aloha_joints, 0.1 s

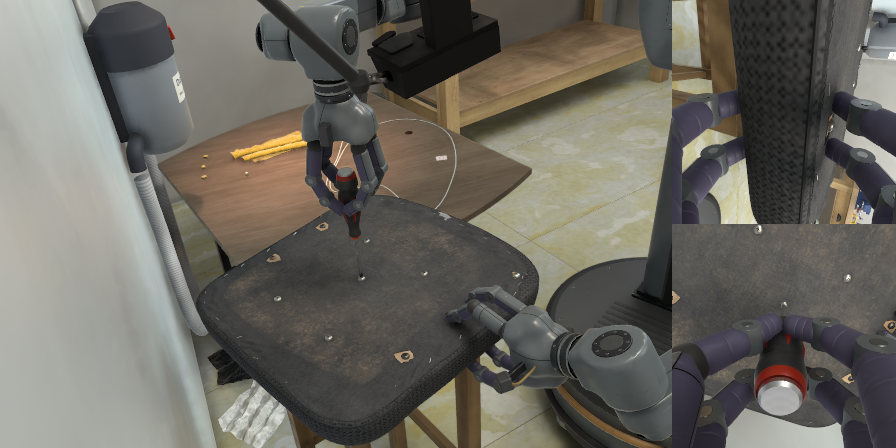R joints 73 54 -66 76 -102 98 88, 679 -324 366, 0 0 -100, -37 93 0, 0, tips 24 -10 175, 22 9 174, -22 7 173, -22 -9 174. L joints 39 15 -51 49 -69 67 -100, 647 -111 167, -11 -90 -42, -5 -42 91, 64, tips 22 46 175, 22 -37 175, -22 -37 175, -22 45 175. Torso joints 526. Camera 1243 319 873, -53 -65 -54, -71 69 -14
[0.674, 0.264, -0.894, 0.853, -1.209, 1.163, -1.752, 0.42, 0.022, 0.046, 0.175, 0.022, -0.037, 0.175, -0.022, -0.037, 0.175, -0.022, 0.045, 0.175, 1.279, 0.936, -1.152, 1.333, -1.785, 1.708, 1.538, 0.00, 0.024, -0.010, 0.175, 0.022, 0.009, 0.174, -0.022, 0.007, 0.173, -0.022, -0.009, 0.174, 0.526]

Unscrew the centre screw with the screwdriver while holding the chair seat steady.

[0.680, 0.267, -0.902, 0.858, -1.223, 1.158, -1.744, 0.32, 0.022, 0.014, 0.167, 0.024, 0.006, 0.158, -0.020, 0.006, 0.157, -0.020, -0.003, 0.160, 1.264, 0.933, -1.129, 1.332, -1.794, 1.716, 1.967, 0.00, 0.023, -0.001, 0.171, 0.021, -0.007, 0.167, -0.022, -0.007, 0.166, -0.022, 0.007, 0.166, 0.526]
